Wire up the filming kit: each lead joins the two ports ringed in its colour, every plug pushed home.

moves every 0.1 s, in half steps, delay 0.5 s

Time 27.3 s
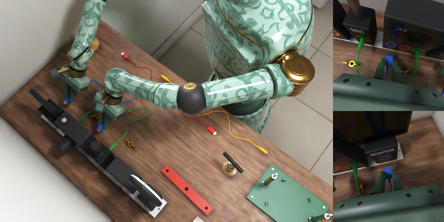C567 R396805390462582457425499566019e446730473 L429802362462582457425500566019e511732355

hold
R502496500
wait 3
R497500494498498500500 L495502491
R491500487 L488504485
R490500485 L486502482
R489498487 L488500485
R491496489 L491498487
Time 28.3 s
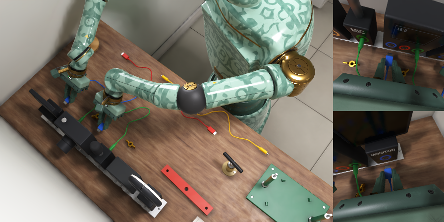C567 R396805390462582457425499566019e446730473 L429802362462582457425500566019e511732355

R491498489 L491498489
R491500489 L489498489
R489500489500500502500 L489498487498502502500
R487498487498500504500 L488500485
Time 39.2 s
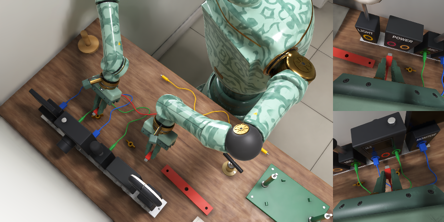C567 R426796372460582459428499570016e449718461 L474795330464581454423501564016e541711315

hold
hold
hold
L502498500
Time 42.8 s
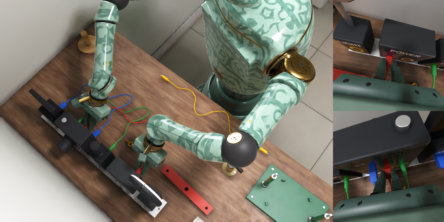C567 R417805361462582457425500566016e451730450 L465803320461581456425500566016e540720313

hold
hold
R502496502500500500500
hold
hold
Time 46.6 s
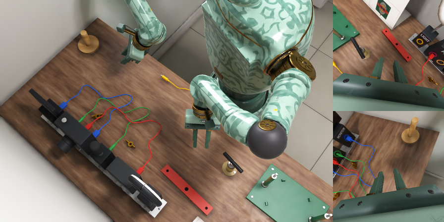C567 R450787425443582504507500600028e452703477 L519782335495582443400500508028e553699313

R500500500
hold
R500500500
hold
hold
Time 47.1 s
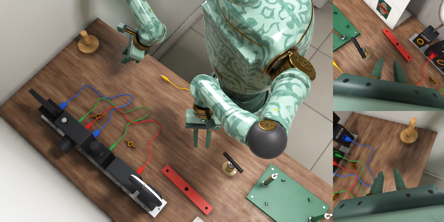C567 R450787425443582505508499600028e452703476 L519782335496582443400500508028e553699313

B499500502
B493501511
B482502528
B471502546
B463502559
B459502565
B460503563
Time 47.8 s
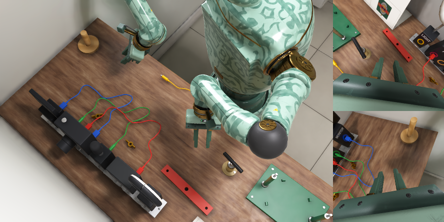C567 R450787425443582505508499600028e452703476 L520782335496582442400501508028e553699313

B464502556
B473502542
B484501525
hold
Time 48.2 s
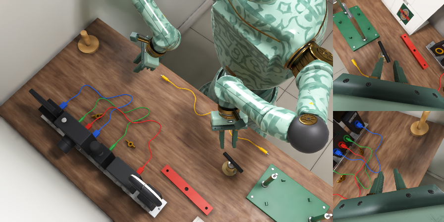C567 R464787413443582497494499600028e458703467 L546782334504582443400500494028e577699316

hold
hold
hold
hold
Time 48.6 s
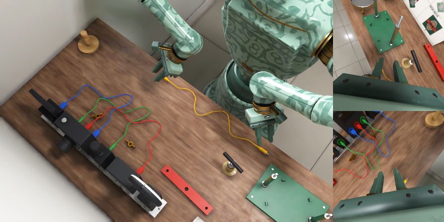C567 R481786404443582489479499598028e468703455 L573781338512582444402500479028e610699326

hold
hold
R505498507500506500500 L502504502500496500500
R510496515500514500500 L504508502500492500500
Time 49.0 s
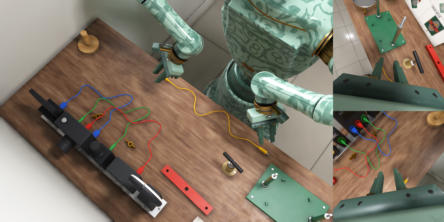C567 R481787404444582488479499598028e469703454 L573782338513582444402500479028e612699327

R518496522500524500500 L504516502500484500500
R521498527500532500500 L506524503500478500500
R521504527500536500500 L508530503500476500500
R519510526500538500500 L508532505500474500500
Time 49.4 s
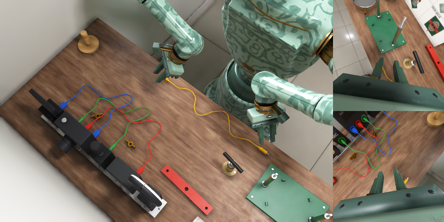C567 R481787404444582488479499598028e469703454 L574782338513582444402500479028e613699327

R515516524500538500500 L508532505500472500500
R514522520500538498500 L507532507500472500500
R510528515500538498500 L508532505500472500500
R509534513500538500500 L506532505500472502500
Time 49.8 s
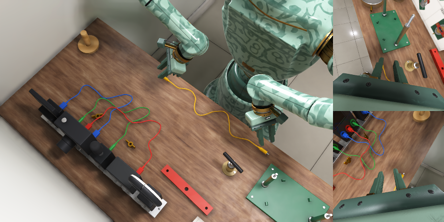C567 R485786409442582499498500600028e470702450 L574786338520582446406501466028e609702326

R507538511500536500500 L507534507500472502500
R507540511500536500500 L507534507500474500500
R507540511498536500500 L505530507500474500500
R505538509498536500500 L506526505500476500500
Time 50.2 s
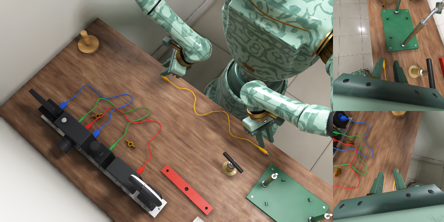C567 R488790413445582515525499597028e471706445 L576793339530582451414501448028e605709325

R505530507500528500500 L506520505500482500500
R504522504500520500500 L504514502500490500500
R504510502
L502500502500498500500
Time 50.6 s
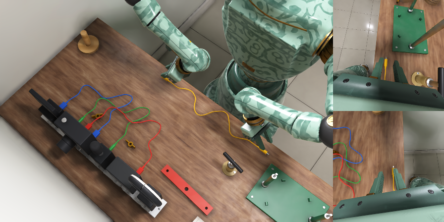C567 R489798415450582529550500587028e470714440 L577800340539582458426500432028e603716323

hold
hold
L500500500
hold
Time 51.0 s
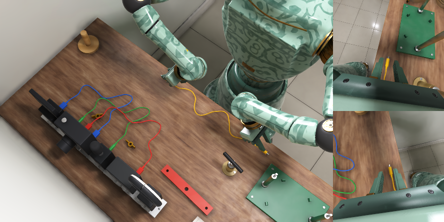C567 R490804416456582538565500576028e469721439 L578804341544582463435501424028e602721322

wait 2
R495516508 L500516498
R489532513 L500534496
R488546515 L500546496500502500500
R490548513 L500546498
R495540508e493536505 L502538498
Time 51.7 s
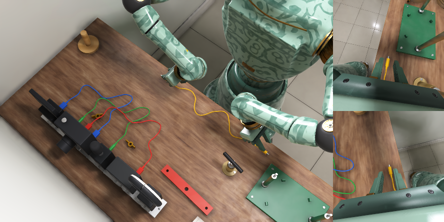C567 R490804417456582537565500576028e469722439 L578804341544582463435501424028e602721322

R498528504e498528502 L502526500
R502516500 L502514502
R502506500
L500500500
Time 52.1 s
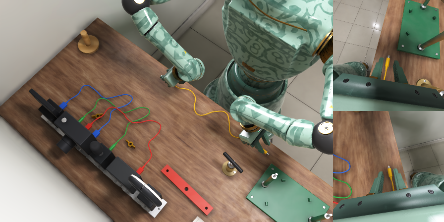C567 R488810418456582538565500576028e468725440 L578810340544582463435501424028e601725322

R500498500500500500472 L500500500500500500472
hold
hold
hold
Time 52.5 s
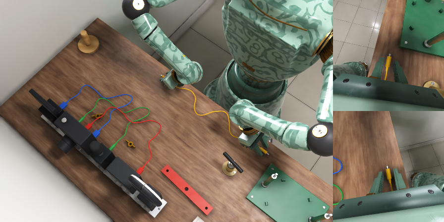C567 R488816419456582538565500576028e468731440 L578816340544582463435501424028e599730322

hold
hold
R500480500 L500480500500502500500
R498458500500496500500 L498458500500504500500
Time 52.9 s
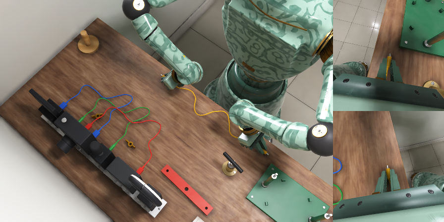C567 R488817419456582538565500576010e468731440 L578816340544582463435501424010e599730322

R495438493500486500500 L494436495500514502500
R491428487500476500500 L491424491500524500500e516440504
R486422480500468500500 L485416486500532500500e519430508
R484422480500464500500 L482416484500536500500e521428512
R484422478500462500500 L480416484500538500500
R485424476500462502500 L477422485500538498500
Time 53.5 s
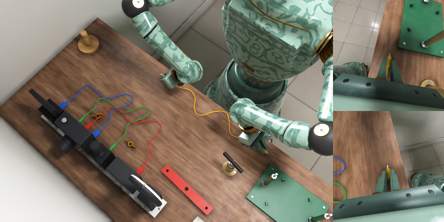C567 R488813419456582537564500577010e467728440 L578812340543582462433500425010e600726322

R483428470500462502500 L470430485500538500500
R484434466500462502500 L462438484500538500500
R485444458500462500500 L454448483498538500500
R483452452500462500500 L446458482498538500500
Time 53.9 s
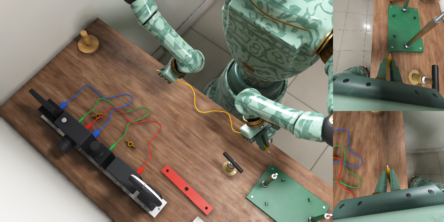C567 R485797415450582527547500589010e468714444 L575796337533582454419500441010e604712324

R482462442500462502500 L436470481500538500500
R483472436500462502500 L428480480500538500500
R484482428500460502500 L420488479500538502500
R482488424500460500500 L416492481500538502500
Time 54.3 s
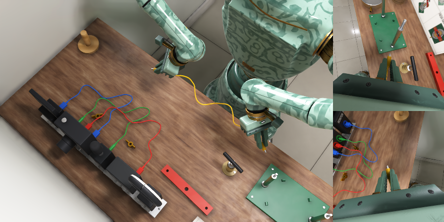C567 R481783409444582511520500598010e470702450 L569781334519582447406500466010e610700327

R483492420500462500500 L412494480500540502500
R483494418498462500500 L412496480500540500500
R483496416498462500500 L412498480500540502500
R483500416498462500500 L411502482500538502500e477530493
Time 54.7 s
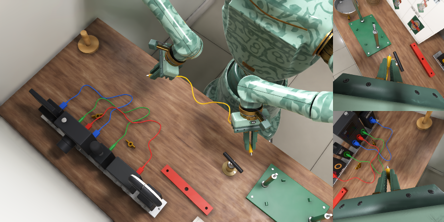C567 R478775397443582496493500600010e472697453 L556774330505582443400501493010e609696329

R482510411498462502500 L406512479500538502500
R478526405498462502500 L400524477502538500500
R476544407498466500500 L402540475502534502500
R476560411498472500500 L406556475500528502500
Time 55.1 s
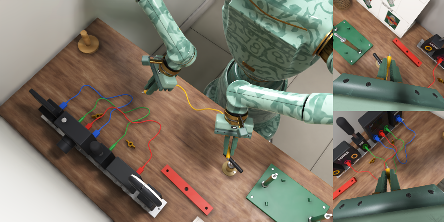C567 R474773381446582481465499594010e472698450 L537773325489582444402501521010e604697330

R477572419498480500500 L414568474500520502500
R478580427498484500500 L422576475500516502500
R477584433500488502500 L428580476500512502500
R479580439500490502500 L436578479500510502500
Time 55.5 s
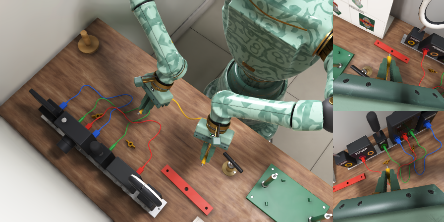C567 R470775362453582467441499581010e472704444 L518775321474582449412501547010e597704329

R485564454498492500500 L449562484500508502500
R489546469 L465546488
R496524485498498500500 L482522496500502500500
L496508500
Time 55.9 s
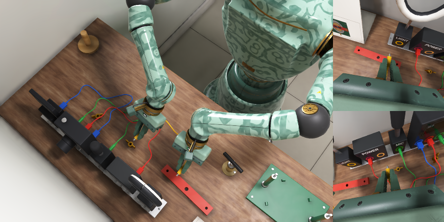C567 R465790344460582460429500570010e473718433 L499788315466582455420500561010e586718331

hold
hold
hold
hold
